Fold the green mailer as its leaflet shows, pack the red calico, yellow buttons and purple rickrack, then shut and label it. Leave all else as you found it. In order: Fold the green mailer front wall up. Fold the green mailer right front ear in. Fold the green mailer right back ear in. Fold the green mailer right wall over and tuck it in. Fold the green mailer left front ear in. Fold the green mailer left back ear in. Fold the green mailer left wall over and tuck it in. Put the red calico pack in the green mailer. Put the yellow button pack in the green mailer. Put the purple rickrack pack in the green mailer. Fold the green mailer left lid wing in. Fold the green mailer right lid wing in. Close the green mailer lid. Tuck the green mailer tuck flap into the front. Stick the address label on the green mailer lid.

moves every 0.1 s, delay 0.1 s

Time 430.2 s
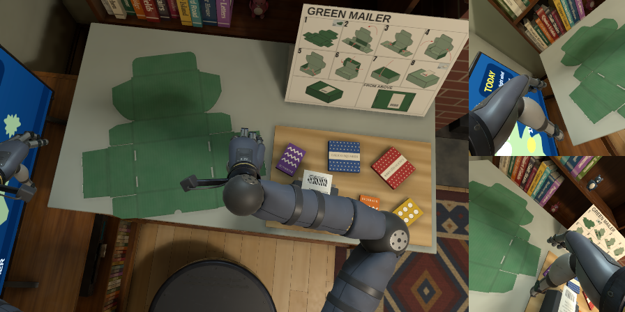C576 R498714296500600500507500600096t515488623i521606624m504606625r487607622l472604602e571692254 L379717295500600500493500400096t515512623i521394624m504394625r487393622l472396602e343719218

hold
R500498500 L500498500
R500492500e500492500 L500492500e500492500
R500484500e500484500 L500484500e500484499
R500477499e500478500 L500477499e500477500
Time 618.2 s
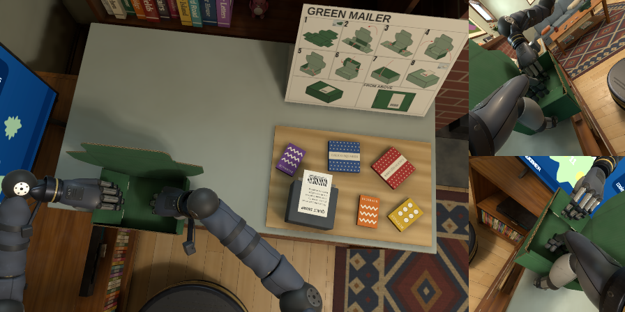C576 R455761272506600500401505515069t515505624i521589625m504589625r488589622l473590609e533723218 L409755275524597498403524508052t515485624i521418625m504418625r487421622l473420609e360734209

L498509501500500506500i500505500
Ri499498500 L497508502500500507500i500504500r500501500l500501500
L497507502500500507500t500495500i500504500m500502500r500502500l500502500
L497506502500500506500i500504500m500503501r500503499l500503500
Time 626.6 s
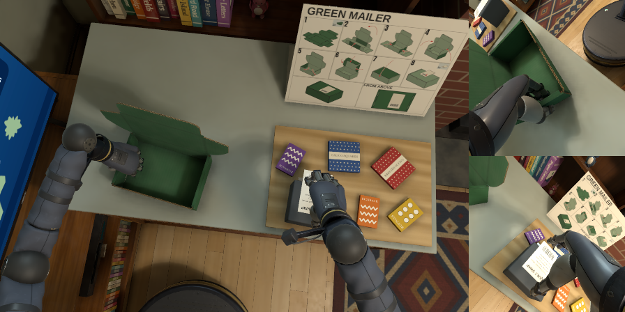C576 R546729275501600499498501600096t515488623i521604625m504606626r488607621l472604602e581706184 L417758302472596509407471524005t517460623i522441625m504440624r488440620l472441609e380717236

R546504507500519499500
R546504507500519499500
R545504506501519499500
R545504506501519499500
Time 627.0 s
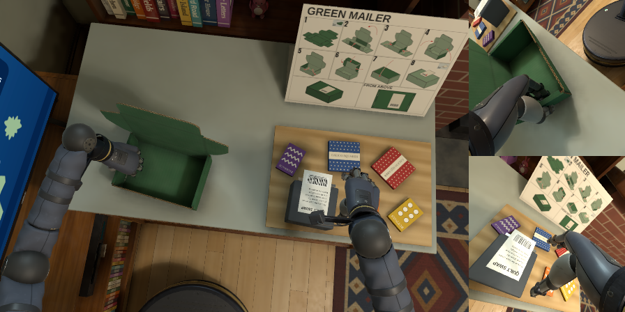C576 R565731278501600499526501596096t515488623i521604625m504606626r488607621l472604602e583705181 L417758302472596509407471524005t517460623i522441625m504440624r488440620l472441609e380717236

R545503507500519500500
R545503507500519500500
R545504507501519499500
R545504507501519499500
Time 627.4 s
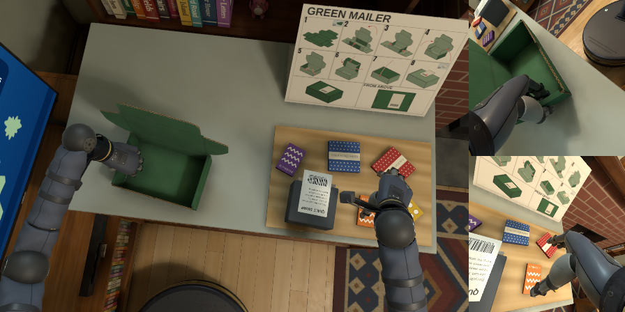C576 R582732280500600499549501587096t515488623i521604625m504606626r488607621l472604602e582704182 L417758302472596509407471524005t517460623i522441625m504440624r488440620l472441609e380717236

R544503507500518499500
R539503506500516499500
R532503505500513499500
R518502503501508499500 Lt502468482m500507498r501502500l500501500
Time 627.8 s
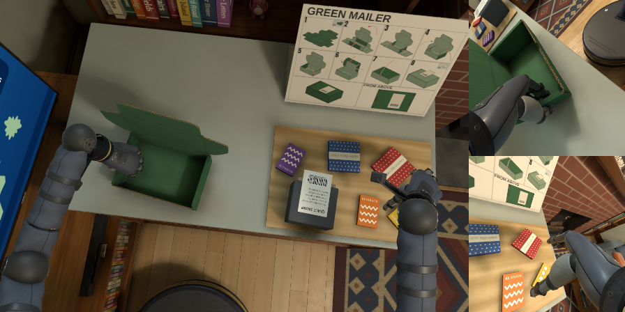C576 R603734283501600499572500569096t515488623i521604625m504606626r488607621l472604602e581704187 L417758302472596509407471524005t517460623i522441625m504440624r488440620l472441609e380717236

R506500501
hold
hold
hold
hold
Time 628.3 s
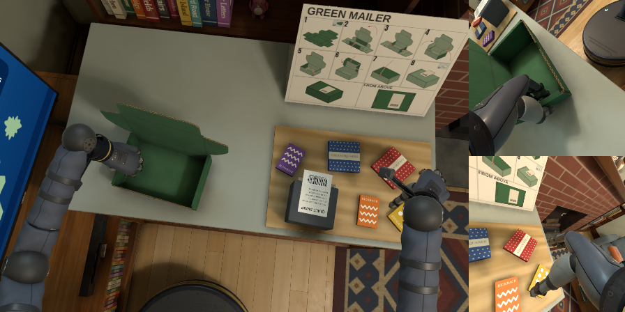C576 R606734284502600500575499566096t515488623i521604625m504606626r488607621l472604602e580704189 L417758302472596509407471524005t516460623i522441625m504440625r488440621l472442609e380717236

hold
L501500500
hold
hold
hold
hold
hold
hold
hold
Lt503467482m500506498r500503499l501501500
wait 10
L500500499500497501500
L500500499500494501500
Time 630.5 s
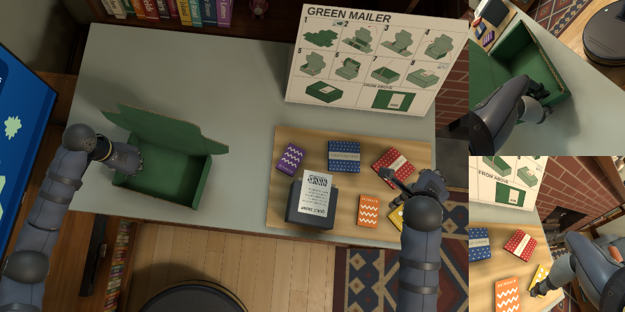C576 R606734284502600500575499566096t515488623i521604625m504606626r488607621l472604602e580704189 L418758302472596509407471524005t516460623i522441625m504440625r488440621l473443609e380717236

L500501499500492501500
L500501499500492501500
L500500499500492501500
L500500499500492501500
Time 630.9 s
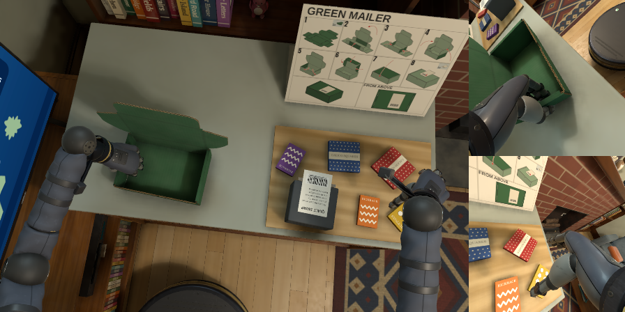C576 R606734283502600500575499566096t515488623i521604625m504606626r488607621l472604602e580704189 L418758301471596506405471514005t516461623i522441625m504440625r488440621l473443609e379718235

hold
hold
hold
hold
B504500500
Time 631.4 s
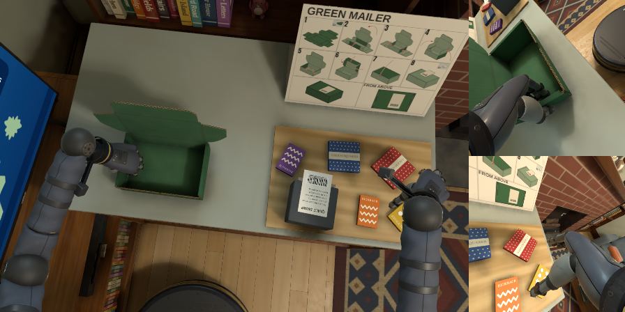C576 R606734284502600500575499566096t515488623i521604625m504606626r488607621l472604602e580704189 L418758301471596504405471509005t516461623i522441625m504440625r488440621l473443609e379719234

B517500500
B532500500
B542500499
B542500499
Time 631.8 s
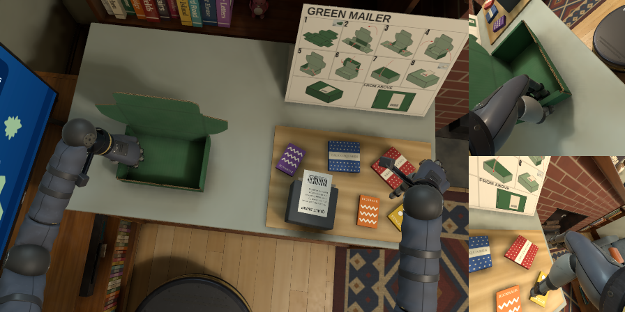C576 R607733292502600500575499566096t515488623i521604625m504606626r488607621l472604602e581704195 L419758309471596505405471509005t516460623i522441625m504440625r488440621l473443609e379719241

R500501501 B533500499
B516500500
hold
hold
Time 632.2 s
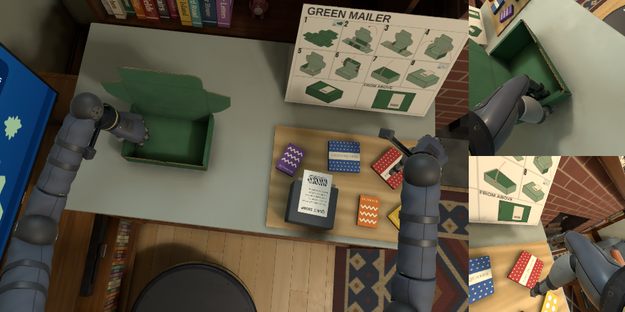C576 R608735305501600499575500566096t515488623i521604625m504606626r488607621l472604602e582704209 L420758322471596504405471509005t516461623i522441625m504440625r488440621l473443609e381719254

R499498498500500500500 L499500498
hold
hold
hold
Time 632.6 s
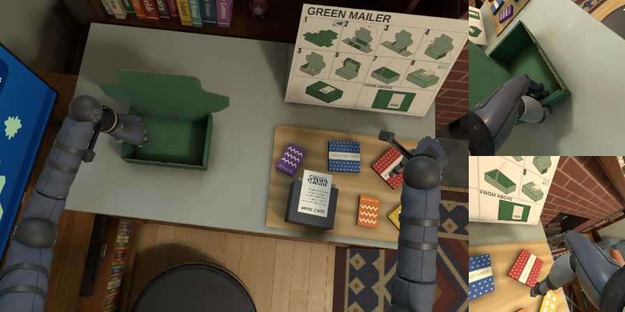C576 R608734304501600499575500566096t515488623i521604625m504606626r488607621l472604602e582704209 L420758321471596504405471509005t517460623i522441625m504440625r488441621l473443609e381719254

hold
L500499500500500500500
hold
L500500500t502467481i498516494m501505499r500503499l500501500
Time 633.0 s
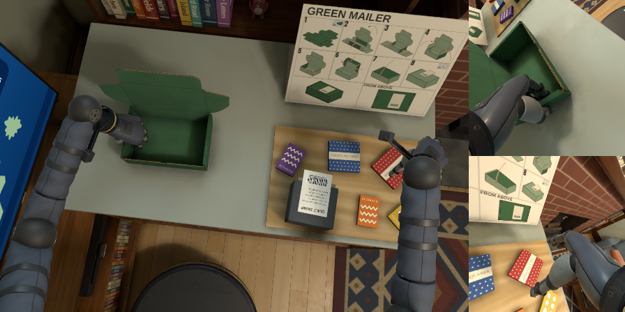C576 R608734303501600499575499566096t515488623i521604625m504606626r488607621l472604602e582704209 L420758320472596504405471509005t517460623i522441625m504440625r488441621l473443609e381719254

hold
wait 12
Lt501482492i500508497m500503499r500502499
Lt500499500i500501500m500501500r500501500
Lt500501500i500498500m500498500r500498500l500498500
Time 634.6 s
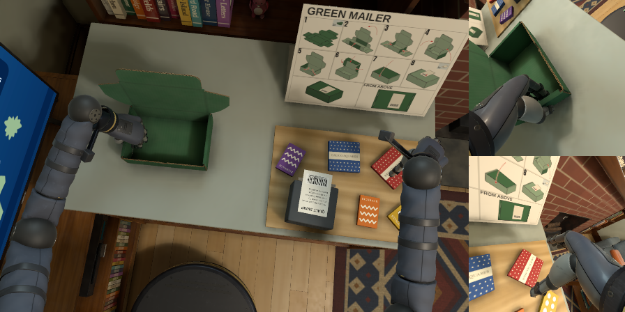C576 R608734303501600499575499566096t515488623i521604625m504606626r488607621l472604602e582704209 L420758320472596504405471509006t516461623i521441625m505440625r488441621l473444609e381719254

Lt500502500i500497500m500497500r500497500l500497500
Lt500502499i500496500m500495500r500495500l500495500
Lt500510500i500492500m500492500r500492500l501492500
Lt499518500i500486500m500488500r500489501l500487501
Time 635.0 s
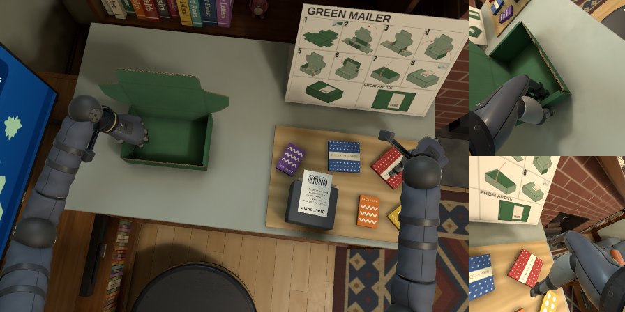C576 R608734303501600499575499566096t515488623i521604625m504606626r488607621l472604602e582704209 L420758320471596504405471509012t516464624i521438625m504437625r488438621l473441609e381719254

Lt499514501i500491500m500492500
Ll499491500
Ll499495499
hold
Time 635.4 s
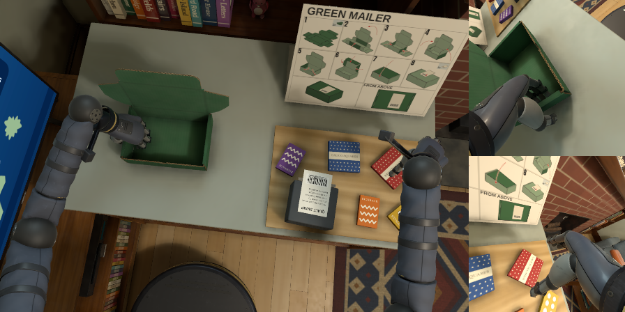C576 R608734303501600499575499566096t515488623i521604625m504606626r488607621l472604602e582704209 L420758320471596504405471509038t515479624i521427625m504427625r488427622l473428610e381719254

L500499500
L499494500500500498500l500499500
L499485500499499494500
L498477500499499490500
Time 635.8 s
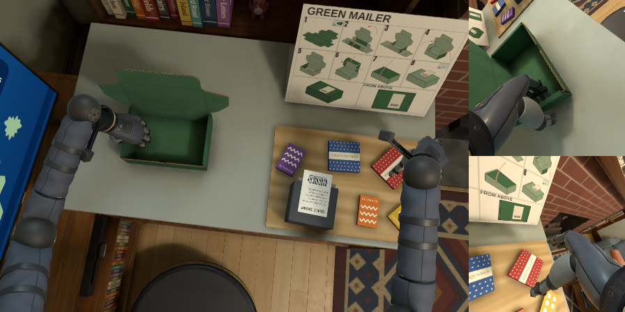C576 R608734304501600499575500566096t515488623i521604625m504606626r488607621l472604602e582704209 L420756320473596504404473509038t515480624i521427625m504427625r488427622l472425609e381719254

L498474501499499488500
L498473501498499488500
L498473501498499488500
L494478502499499492500
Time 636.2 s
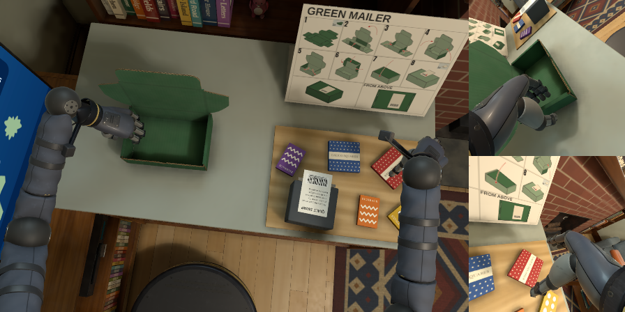C576 R608734303501600499575499566096t515488623i521604625m504606626r488607621l472604602e582704209 L420745321490599501401490507038t515480624i521427625m504427625r488427622l472424609e379717254

L486486503499499498500
L485493503
L492497502500500501500
hold
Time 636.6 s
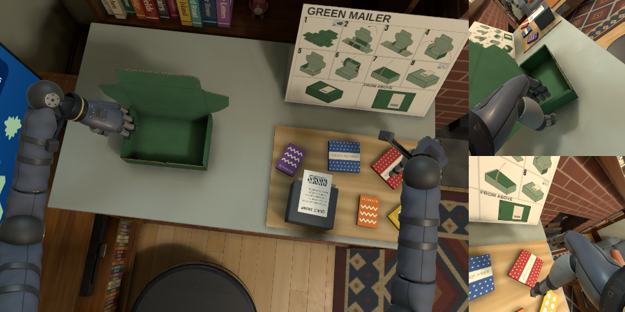C576 R608734303501600499575499566096t515488623i521604625m504606626r488607621l472604602e582704209 L415740322494600500400494506038t515480624i521427625m504427625r488427622l472424609e376715255

hold
hold
hold
hold
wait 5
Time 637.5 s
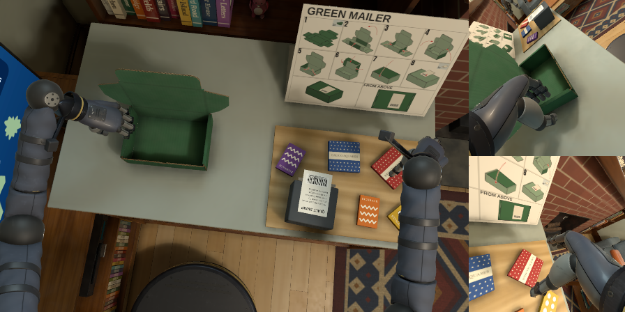C576 R608734303501600499575499566096t515488623i521604625m504606626r488607621l472604602e582704209 L415740322493600501400493507038t515480624i521427625m504427625r488427622l472424609e376714255

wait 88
R501512500 L499504500
R501525500 L498509501
R502535500501500501500 L498511501
R502538500 L499510501
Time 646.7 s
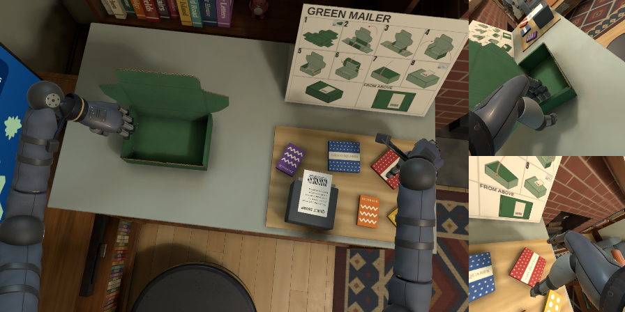C576 R608741304501600499575500566096t515488623i521604625m504607626r488607621l472604602e582705208 L415742322493600501400493507038t515480624i521427625m504427625r488427622l472424609e376715255

R502537500 L500509500
R500534500 L499510499
R500527501 L498512500
R500520501 L498514500m499497503
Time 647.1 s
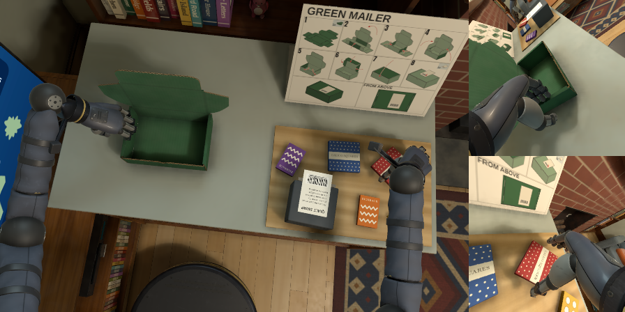C576 R609756303500600500575500566096t515488623i521604625m504607626r488607621l472604602e579711207 L415744322494600502400494507036t515480624i521427625m505430623r488427622l472424609e376716254

R499510501 L497516500i500500501m499495504
L497517500m499492505
L497517500m499489506
L497515500m499485508
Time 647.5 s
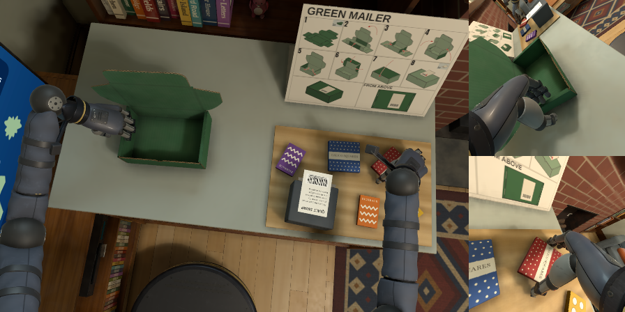C576 R609760303500600500575499566096t515488623i521604625m504607626r488607621l472604602e578713207 L415745322495600502400495507033t515480624i521427626m504436620r488427622l472424609e376716254

L498509500m499482509
L499504500m499480510
L499500500m499479509
L499497500m499480507
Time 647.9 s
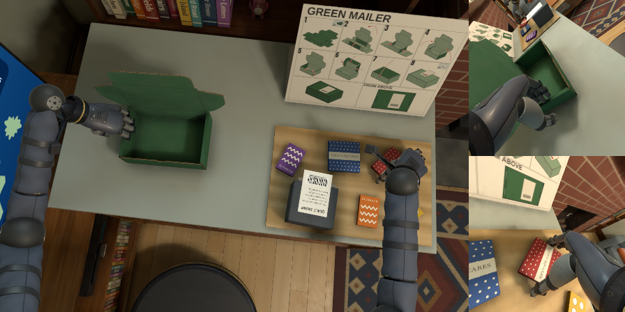C576 R609760303501600500575499566096t515488623i521604625m504607626r488607621l472604602e578713207 L415744322495600502400495507036t515480624i521427626m504430624r488427622l472424609e376716254

L499495500
L500492500m499488502
L500491500m500507497
Lm501512496
